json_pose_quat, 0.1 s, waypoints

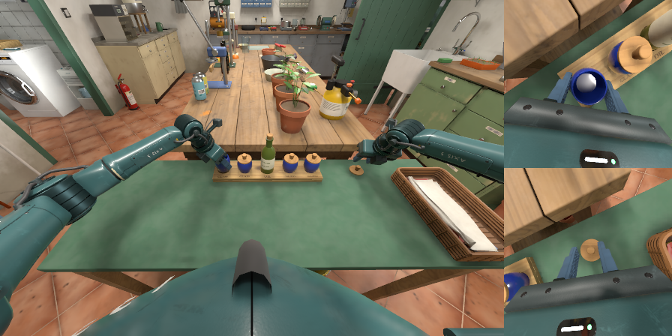R 586 -422 869, 49 -10 -87, -20 -98 1, 36. L 583 111 859, 29 -31 -90, -72 -70 1, 58. Base. Head 0 45. Camera 111 0 1299, 71 0 -71, 0 -100 0
{"right": {"position": [0.586, -0.422, 0.869], "rotation": [0.028, 0.962, -0.095, 0.255], "gripper": 0.036}, "left": {"position": [0.583, 0.111, 0.859], "rotation": [0.089, 0.900, -0.378, 0.200], "gripper": 0.058}, "base": [0.000, 0.000, 0.000], "head": [0.000, 0.785]}

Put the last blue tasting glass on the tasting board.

{"right": {"position": [0.586, -0.422, 0.870]}, "left": {"position": [0.583, 0.111, 0.856], "rotation": [0.089, 0.899, -0.378, 0.200], "gripper": 0.055}, "base": [0.000, 0.001, 0.000], "head": [0.002, 0.783]}
